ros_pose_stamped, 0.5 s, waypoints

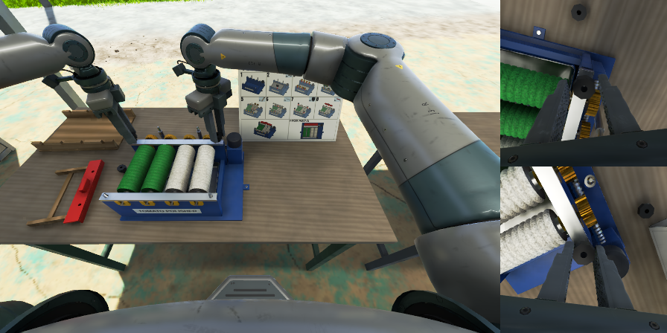R 583 109 150, 0 0 -100, 83 -57 0, 27. L 582 394 150, 0 -1 -100, 92 39 0, 40. Base. Head 0 52. Camera 130 3 567, 61 0 -79, 0 -100 0
right_pose: {position: {x: 0.5829, y: 0.1094, z: 0.1495}, orientation: {x: 0.885, y: 0.466, z: -0.001, w: 0.001}}
right_gripper: {position: 0.0267}
left_pose: {position: {x: 0.5817, y: 0.3942, z: 0.1502}, orientation: {x: 0.552, y: 0.834, z: -0.003, w: 0.000}}
left_gripper: {position: 0.0397}
base: {forward: 0.0000, left: 0.0000, turn_left: 0.000}
head: {pan: 0.001, tilt: 0.909}

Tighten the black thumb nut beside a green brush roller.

right_pose: {position: {x: 0.5835, y: 0.1096, z: 0.1470}, orientation: {x: 0.984, y: 0.176, z: -0.002, w: 0.001}}
right_gripper: {position: 0.0000}
left_pose: {position: {x: 0.5820, y: 0.3946, z: 0.1500}, orientation: {x: 0.780, y: 0.626, z: -0.003, w: 0.000}}
left_gripper: {position: 0.0000}
base: {forward: 0.0001, left: 0.0007, turn_left: 0.000}
head: {pan: 0.003, tilt: 0.909}
